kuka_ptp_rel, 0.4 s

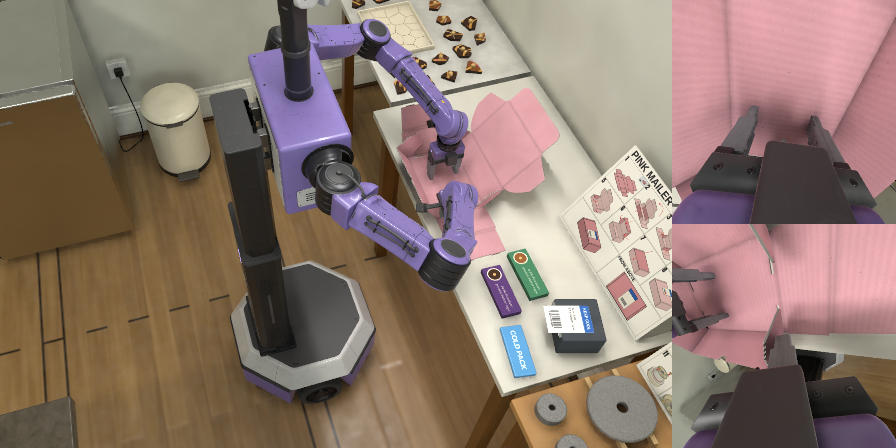R joints 86 61 64 119 -86 -47 68, 414 -146 67, 10 42 -90, 4 -91 -42, 0. L joints 73 19 78 82 -80 -84 1, 487 38 15, 0 0 -100, -100 0 0, 71. Torso joints 831. Base. Camera -203 -1156 1626, 16 56 -82, 96 -29 -1

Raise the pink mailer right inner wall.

R: PTP_REL {A1 4.96, A2 -0.40, A3 -1.47, A4 -6.35, A5 6.33, A6 -13.86, A7 0.33}
R: GRIP(0.1)
L: PTP_REL {A1 -0.04, A2 -0.03, A3 0.00, A4 -0.08, A5 -0.02, A6 0.04, A7 -0.06}
L: GRIP(70.9)
